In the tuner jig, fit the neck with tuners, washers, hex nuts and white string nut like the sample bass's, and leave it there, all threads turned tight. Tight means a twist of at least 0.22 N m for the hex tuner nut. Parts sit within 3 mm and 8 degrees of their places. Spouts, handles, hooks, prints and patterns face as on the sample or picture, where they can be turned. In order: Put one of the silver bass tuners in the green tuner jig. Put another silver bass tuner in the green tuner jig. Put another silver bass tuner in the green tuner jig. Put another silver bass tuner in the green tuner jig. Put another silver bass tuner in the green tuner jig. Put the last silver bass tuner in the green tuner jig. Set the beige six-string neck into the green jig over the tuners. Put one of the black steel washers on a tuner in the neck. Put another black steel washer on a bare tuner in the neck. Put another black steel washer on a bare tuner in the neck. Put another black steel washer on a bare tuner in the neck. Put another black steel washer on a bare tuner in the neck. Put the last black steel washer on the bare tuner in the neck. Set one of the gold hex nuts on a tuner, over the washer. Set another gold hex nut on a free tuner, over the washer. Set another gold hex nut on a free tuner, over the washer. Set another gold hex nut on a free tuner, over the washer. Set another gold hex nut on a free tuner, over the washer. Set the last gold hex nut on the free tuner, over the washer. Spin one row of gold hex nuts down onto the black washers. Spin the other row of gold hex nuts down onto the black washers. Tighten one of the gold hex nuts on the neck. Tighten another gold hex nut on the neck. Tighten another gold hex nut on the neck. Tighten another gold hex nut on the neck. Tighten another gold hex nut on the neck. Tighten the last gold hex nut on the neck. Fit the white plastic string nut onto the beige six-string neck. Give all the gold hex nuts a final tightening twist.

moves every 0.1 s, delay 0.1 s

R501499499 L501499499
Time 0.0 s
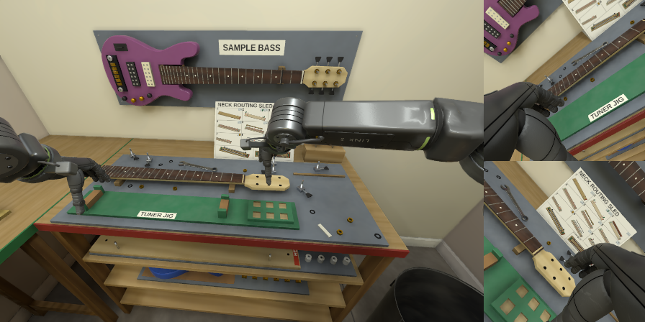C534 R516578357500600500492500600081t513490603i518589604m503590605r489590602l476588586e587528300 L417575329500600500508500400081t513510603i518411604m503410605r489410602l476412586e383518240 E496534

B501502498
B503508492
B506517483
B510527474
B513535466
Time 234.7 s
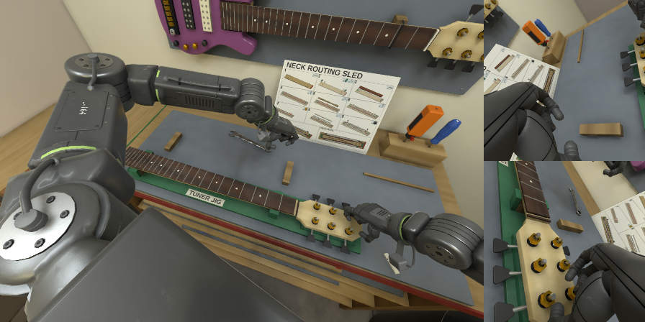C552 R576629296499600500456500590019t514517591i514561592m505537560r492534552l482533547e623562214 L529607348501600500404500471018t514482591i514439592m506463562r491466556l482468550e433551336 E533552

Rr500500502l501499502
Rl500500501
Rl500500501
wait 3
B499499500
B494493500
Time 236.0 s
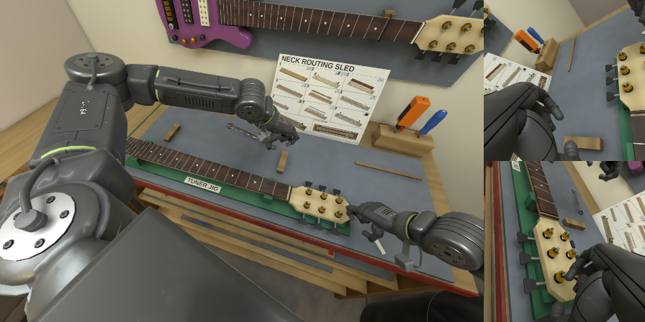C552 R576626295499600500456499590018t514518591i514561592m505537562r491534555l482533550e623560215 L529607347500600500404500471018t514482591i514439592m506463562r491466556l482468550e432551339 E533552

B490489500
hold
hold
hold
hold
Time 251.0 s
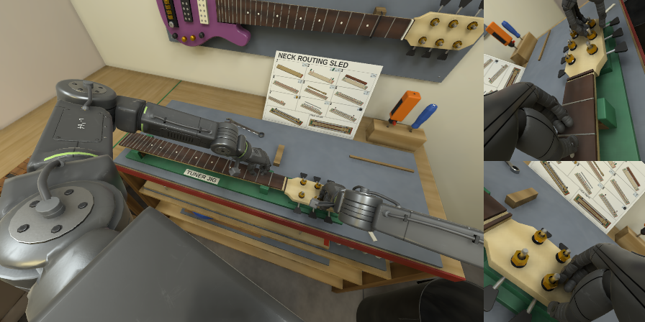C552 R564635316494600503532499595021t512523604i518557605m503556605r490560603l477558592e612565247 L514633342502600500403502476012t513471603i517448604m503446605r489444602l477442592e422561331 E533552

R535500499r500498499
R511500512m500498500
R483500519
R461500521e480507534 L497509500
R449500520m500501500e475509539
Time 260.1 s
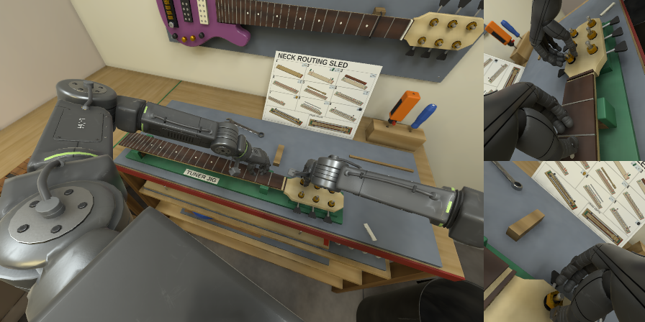C552 R551635338493600502533501595025t507518605i518556605m503556605r490557602l477558592e596564266 L514634342501600501403501476012t512472603i517448604m503446605r489444602l477442592e422561332 E533552

R500500484t501501499
R526500479t499499500e524496481
R544501478t498499500e532493473
R553501478e535491468
R555501478m499491497e534490466
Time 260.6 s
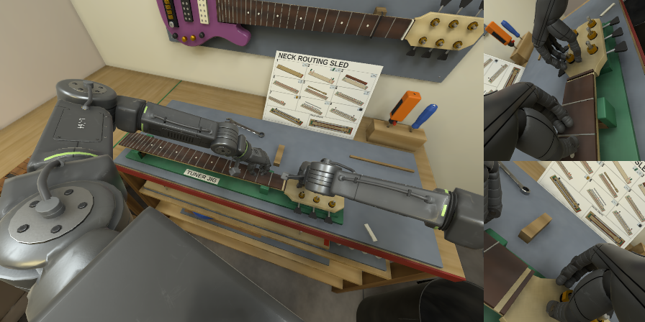C552 R550635334493600503533499595025t514523604i518556605m504564607r490557602l477558592e599564263 L514634342501600500403501476012t513472603i517448604m503446605r489444602l477442592e423561331 E533552

R557501478m499490497
R557501478m500489497
R556501479m500489497
R545501489m500488496
R530501502m500487496e506493492
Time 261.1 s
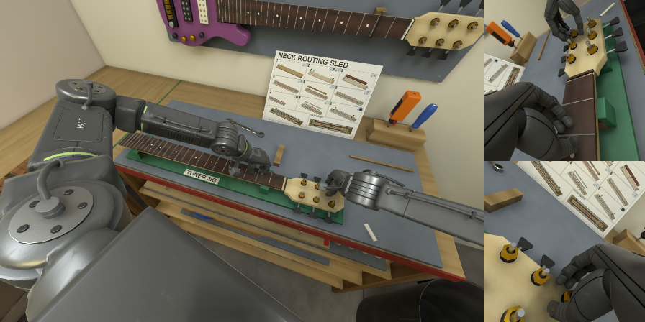C552 R572635327493600503532499595024t513523604i518556605m503562606r490557602l477558592e611561249 L514633342501600500403501476012t513472603i517448604m503446605r489444602l477442592e422560331 E533552

R516500508m501487496
Rm500499500
Rm500505502
R501500501m500507502
hold
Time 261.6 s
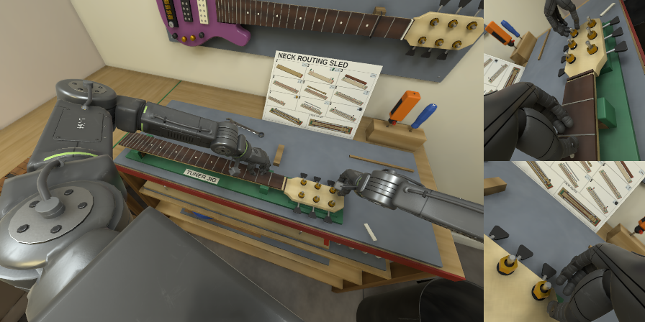C552 R580635328493600502533500595018t513523604i518556605m503552604r490557602l477558592e613559248 L514633342501600500403501476012t512472603i517448604m503446605r489444602l477442592e422560331 E533552

Rm500502501
R494500502
R478500508
R462500514500500499500
R450500518
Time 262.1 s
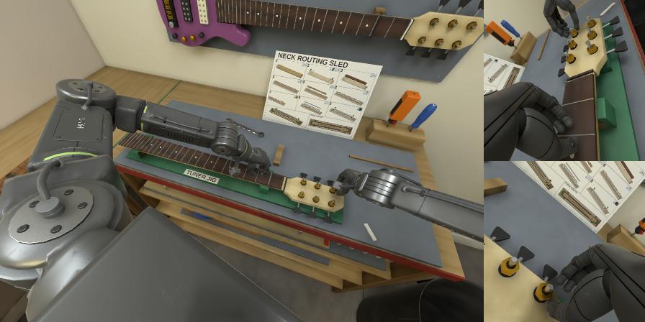C552 R578635329493600502533500594021t513523604i518556605m503556605r490557602l477558592e612559249 L514633342501600501403501476012t512472603i517448604m503446605r489444602l477442592e422560332 E533552

R444500520e471509534
R444500520e468506535
R445499519e466507533
R444500520t508506500e463506533
R450500514t502502500
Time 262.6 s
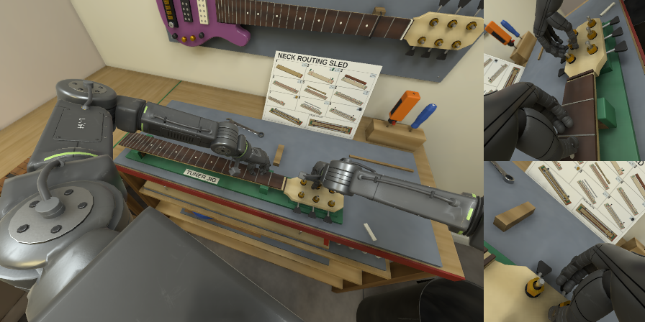C552 R557635336494600502533500595023t511521604i518556605m503556605r490557602l477558592e600562262 L514633342501600501403501476012t512472603i517448604m503446605r489444602l477442592e422561332 E533552

R463500501
R484500489t503504500
R513500481t501501500
R536500479
R550501478m500493498e535493469
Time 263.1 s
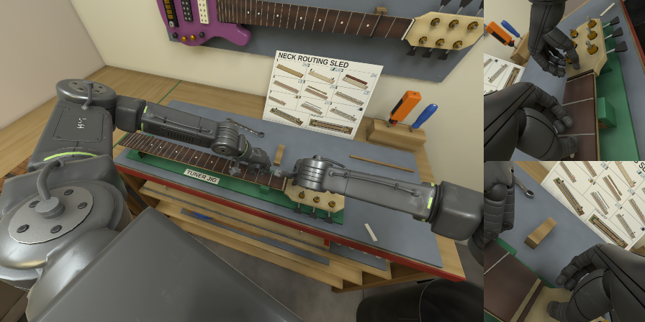C552 R545635337494600503533499595024t513523604i518556605m504562607r490557602l477558592e595564267 L514633342501600500403501476012t513472603i517448604m503446605r489444602l477442592e423560331 E533552

R555501478t499500500e535489467
R556501478m500491497
R556501478m500490497
R556501478m499489496
R551501483m499488496e522492469
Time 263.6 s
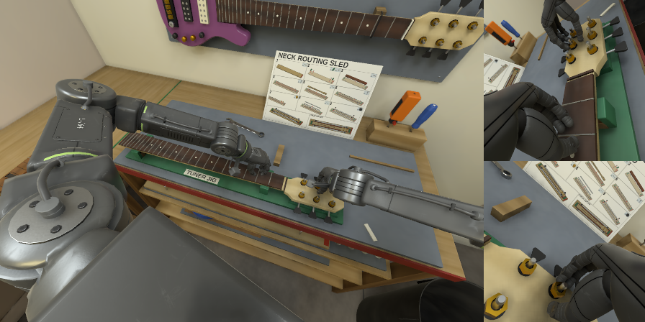C552 R566635329494600503532499595025t512523604i518558606m504562607r490557602l477558592e608561254 L514633342501600500403501476012t513472603i517448604m503446605r489444602l477442592e422560331 E533552

R540501496m499492497e511494484
R527501508m497491497e500495501
R502501515e490501515
R471500519m499501501e481504527 Li500505499
R451500521m499504502e474507534 Lt501498500
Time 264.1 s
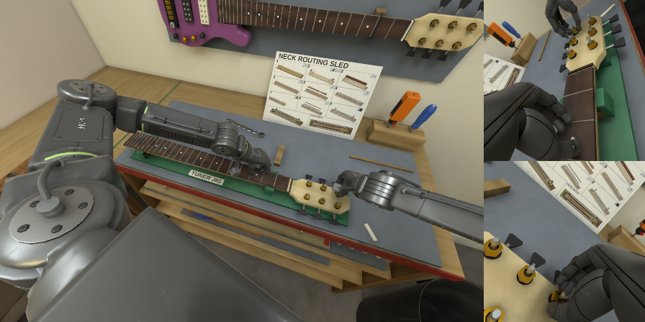C552 R578636329493600502532500595021t512521605i518556605m504551603r490557602l477558592e612559249 L514634342501600501403501476020t511477604i517443605m503445605r489444602l477442592e423561332 E533552

R444500521t502503500m500505502e471509534 Lt502496500
R444500520t501501500e469508533 Lt502493499i500503500m500501500
R443500520t507505500e466508533 Lt502492498
R445500520t504503500e464509531 Li499504499m500502499
R450500514e467508526 Lt501496499
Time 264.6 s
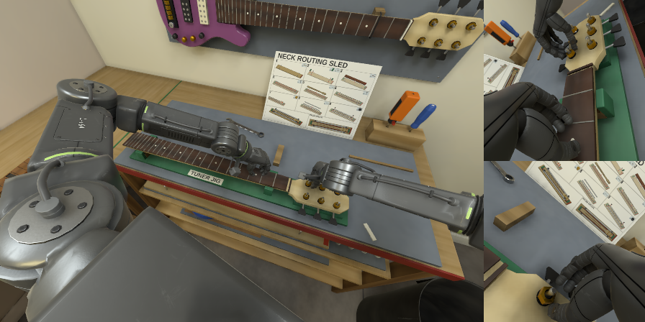C552 R557636337494600502533500595023t509521605i518556605m504556605r490557602l477558592e600562263 L514633342501600501403501476017t512475604i518445605m503446605r489444602l477442592e423561332 E533552

R462500502t508507500e480505515 Lt500506502i500498501m500497501
R483500488t502502500 Li500498501
R512500481 Lt500508502m500496501
R535500479t501499500 Lt499509502i500498501m500497501
R550500480t500499500e534491471 Lt499510502
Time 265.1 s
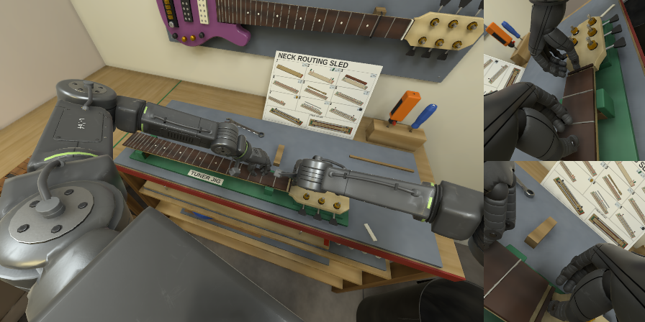C552 R545635336494600503533500595021t513524605i518556605m504558606r490557602l477558592e594564267 L514633342502600500403502476014t513471603i518444605m503445605r489444602l477442592e423561331 E533552

R556501479 Lt499510502
R556501478m499492498 Lt499511502i499499501m500498501
R556501479m499491498 L497509500t498511502i499499501
R555501479m499490497e527491465 Lt498511502
R548501481m500489496 Lt498512502i499498501m500498501
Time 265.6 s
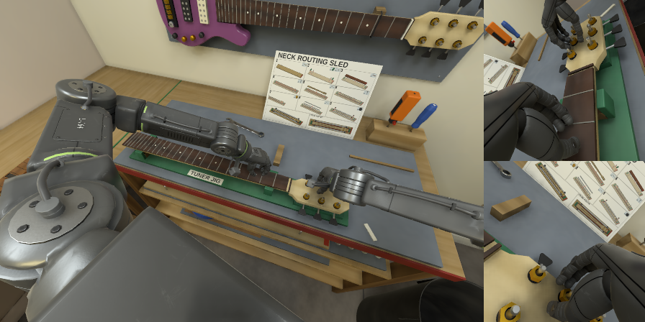C552 R566635329494600503533499595024t513523605i518556605m503563607r490557602l477558592e608560254 L514633342501600500403501476016t513474604i518445605m503444605r489444602l477442592e422560331 E533552

R532501487m500488496
R516501492m500487496 Lt498513502
Rm500486495 Li499497501
Lt499514502
Rm501485494 Li499497501m500499501
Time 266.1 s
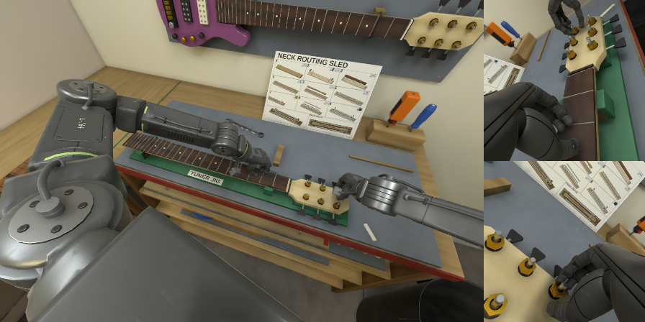C552 R578635325494600503532499595024t513523605i518558606m503561607r490557602l477558592e613559246 L514634342501600500403501476018t513475604i518446605m504444605r489444602l477442592e422561332 E533552

R501501497i499498500m501484494 L496509500i499497501
R507501494 L497508500
R514501490499501500500i499497500m501483493 Lt499511502i500497501
R516501495m500482493 Lm499500501
R513501506499501501500m500483493 Lt498508501
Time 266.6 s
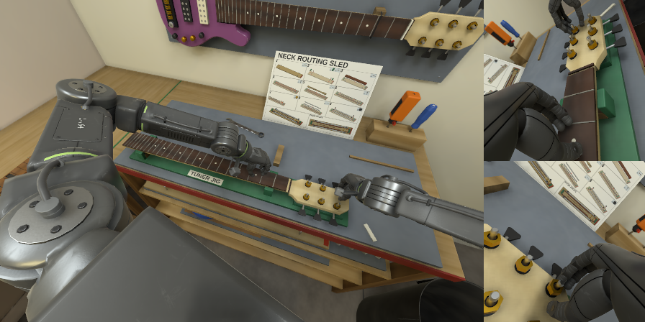C552 R580636324494600503532499595023t513523605i517557606m504559606r490557602l477558592e614558244 L514633342501600500403501476023t513480605i517445606m504443606r489444602l477442592e422560331 E533552

R495500516t499499500i501500500m500502501 Li501497500
R474500521i501501500m500509505e483502528 Li501497500m500500499
R456500521m500510505 Lt500507501
R447500520m500507503 Lt500506501
R444500520m500504501 Lt500505501
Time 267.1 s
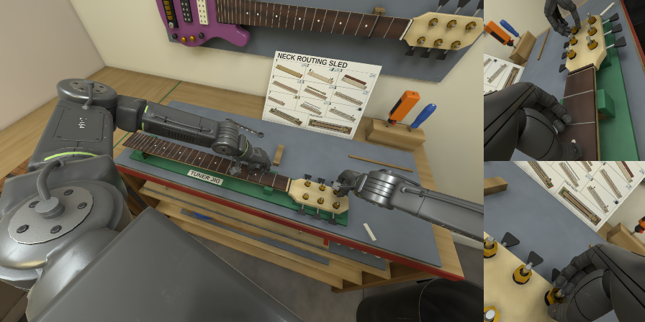C552 R576636329493600502533501594021t509520605i518556606m503552605r490557602l477558592e611559250 L514633342500600500403500476024t512480605i517443606m503444605r489444602l477442592e422560332 E533552

R444500520t502501500m500502500e469508535 Li501499500
R445500520e466506535 Lt500505500
R446500519 Li500501499
R457500508t501501500 Lt500504500
R472500495t504504500
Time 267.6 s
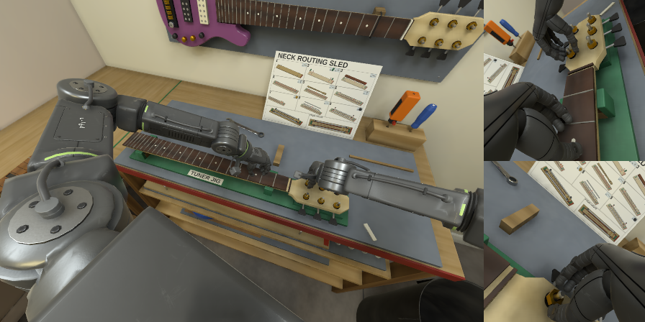C552 R554636336493600502533501594024t510519605i518556606m503556605r490557602l477558592e599561264 L514633342500600500403500476024t512479605i518442605m503444605r489444602l477442592e423560332 E533552

R499500484t501502500 Lt500503501i500502500
R525500479500500500500 Lm501501500
R544501477m500493498e531494471 Lt499503501
R553502477t500499500m500492498e533491467 Li499502500
R556502477m499488497e532490465 Lt499502501i499503500
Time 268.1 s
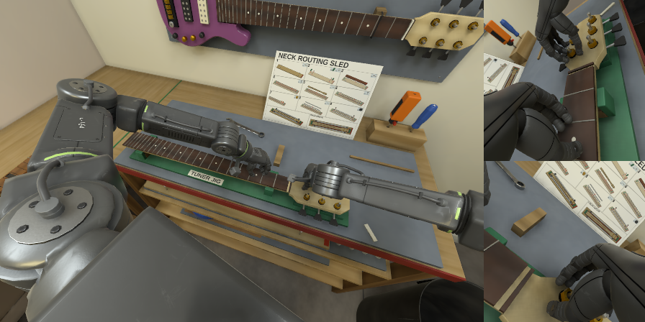C552 R554635332493600502533500594025t513523605i518556606m504565607r490557602l477558592e601562261 L514633342500600500403500476022t513479604i518443605m504445605r489444602l477442592e423560331 E533552

R557502477i499497499m499487497e529491465
R557502477m500486496e528492462 Lt499502501
R556502477m500487496e524492464 Li500503500
R543502481m500486496 Lt499501501
R526501487m500485495 L498508499t498501501
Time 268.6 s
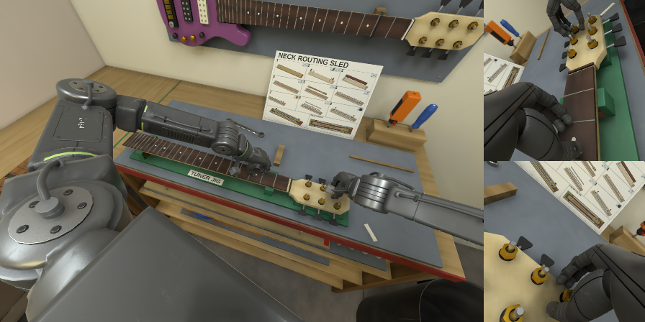C552 R576635325493600503533500594025t513522605i518556605m504563607r490557602l477558592e613558247 L514633342500600500403500476021t513478605i518444606m504445605r489444602l477442592e423560331 E533552

Rm500484495
Rt499500500m500489496 Lt499500500
Rm500503501
Rm500508503
Rm500508503
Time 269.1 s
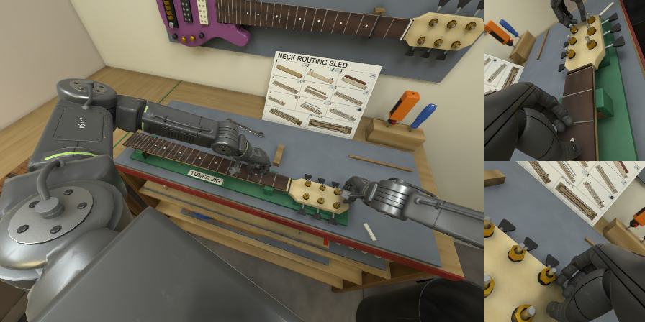C552 R582636322493600502533500594017t513522605i518556605m503548602r490557602l477558592e615557244 L514633342500600500403500476020t511478605i518446605m504445605r489444602l477442592e423560332 E533552

Lt501500500i500499499
R502500508
R503500517m500501500 Li500499500
R490500523 Lt501500501
R472500523
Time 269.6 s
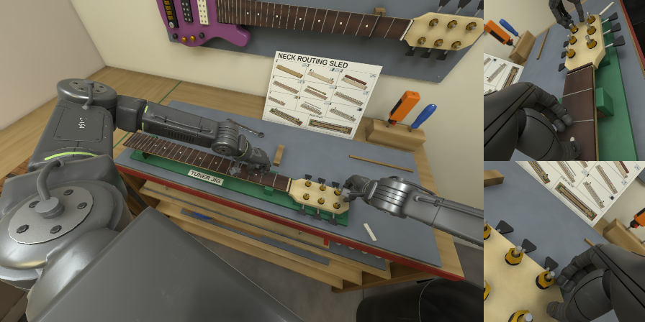C552 R583636324493600502533501594021t513522605i518556605m503556605r490557602l477558592e615557245 L514634342500600500403500476020t512477604i518445605m504445605r489444602l477442592e423560332 E533552

R456500521e478507532 Li500499501
R448500520501500500500e475508533
R444500520t507505499e472507534 Lt501499500
R444500520e469507534 Lt502499500i500498500
R444500519t507503500e467508533
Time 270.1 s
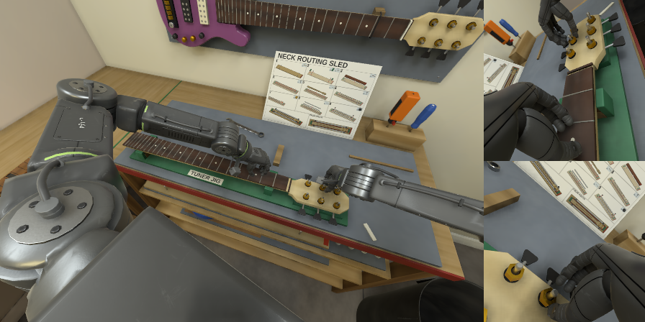C552 R568636333494600502533500594023t507520604i518556605m503556605r490557602l477558592e606560257 L514633342500600500403500476020t512478605i518445605m504445605r489444602l477442592e423560332 E533552

R446500519e465507532 Lt502498500
R457500508t501501500e475506521
R471500496t505506500
R500500484t501502500
R526500479
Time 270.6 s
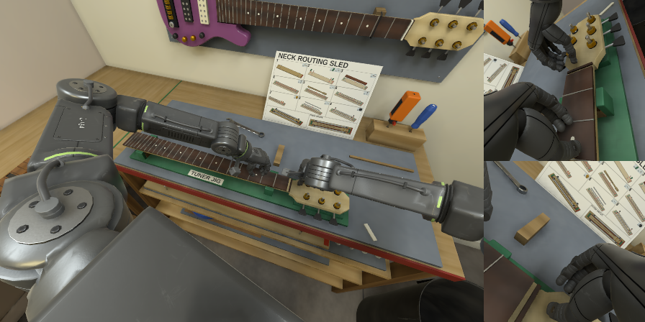C552 R549636338494600502533500594022t513522604i518556605m503557605r490557602l477558592e595562267 L514633342500600500403500476020t513477604i518444605m504445605r489444602l477442592e423560332 E533552

R545501478t499499500
R553502478e533491468
R556502478m500492498
R556501478499500500500m500491498
R556501478m500490497 Lt500499501i499499501
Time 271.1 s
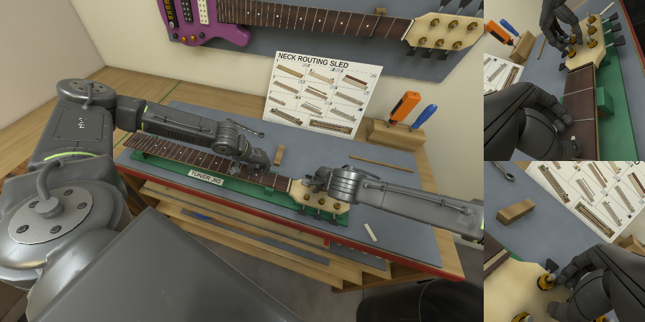C552 R563635330494600503533499594025t512522604i518556605m503563607r490557602l477558592e606560257 L514633342500600500403500476020t513477604i518444605m504445605r489444602l477442592e423560331 E533552

R556501479m500489497e524491465
R545501489m500488497e516490476
R529501502m500487496
R502500513m500488496 L499508500i500498500
R477500519m500499499 Lt501500500
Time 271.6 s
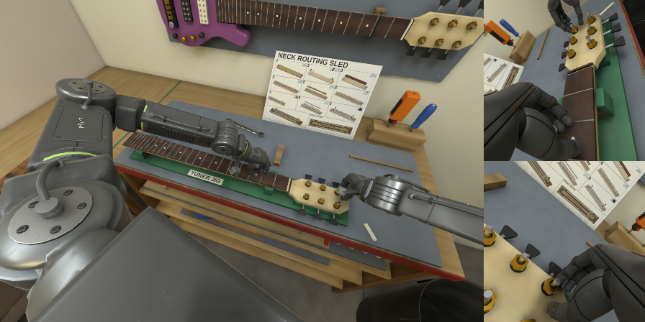C552 R582635325493600502533500594020t513522604i518556605m503553604r490557602l477558592e614557246 L514633342500600500403500476019t512477605i517445606m504445605r489444602l477442592e422560332 E533552

R458500521m500505502 Li501498500
R449500520t501501500m500507502e475507533 Lt501500499
R445500521t506505500e471507535
R445500520t502502500m500502501e469507534
R444500519e467507533 Lt501498500
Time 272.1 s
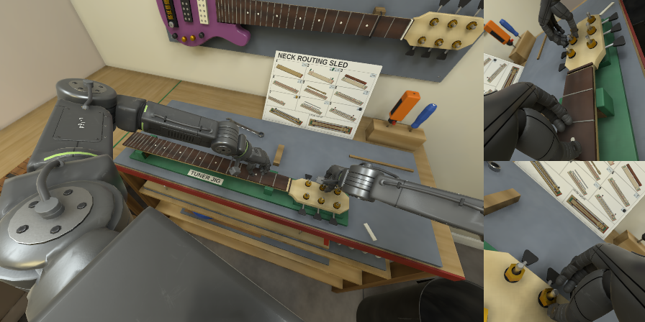C552 R568635333494600502533500594023t507520604i518556605m503556605r490557602l477558592e606559257 L514633342500600500403500476021t512478604i518444605m504445605r489444602l477442592e423560332 E533552

R445500519
R457500508
R471500495t507506500 L499508500
R500500484t502502500
R526500479e522496481
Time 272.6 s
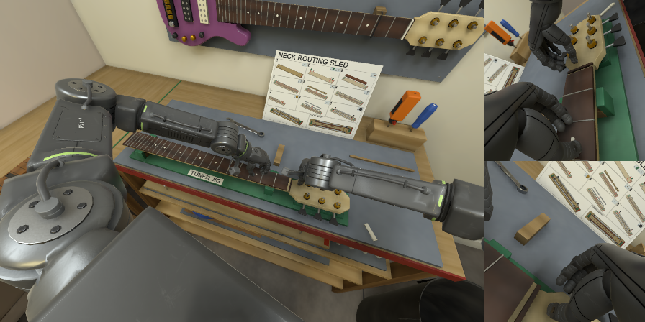C552 R548635338494600502533500594022t512522605i518556605m503556606r490557602l477558592e595561267 L514633342501600500403501476020t513477604i518444605m504445605r489444602l477442592e423560331 E533552

R545501478e531492472 Lt501498501
R553501478e533490468 Li500500501
R555501478m500491498e532490466 Lt500498501
R556501478m500490497 Lt500498500
R557501478m499489497
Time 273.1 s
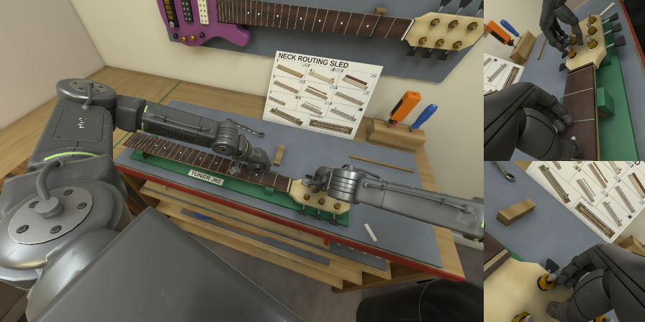C552 R563635330494600503533499594025t513523605i518556605m504563607r490558602l477558592e606559257 L514633342500600500403500476020t513477605i518444606m504445605r489444602l477442592e423560332 E533552

R556501478m499488496 L499508499
R543501482m500487496
Rm500487495 Li499500500
Rm501486495
R503500498m501495498
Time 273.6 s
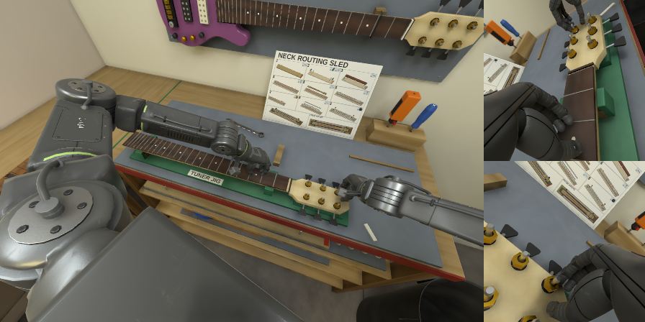C552 R581635323494600503533500594020t513523605i518557605m503554605r490557602l477558592e615557244 L514633342500600500403500476020t513478605i518445606m504445605r489444602l477442592e422560332 E533552

Rm500505502
Rm500507503
Rm500506502 L499507500i501499499
Lt501497499
R503500506e497496506 L499508500
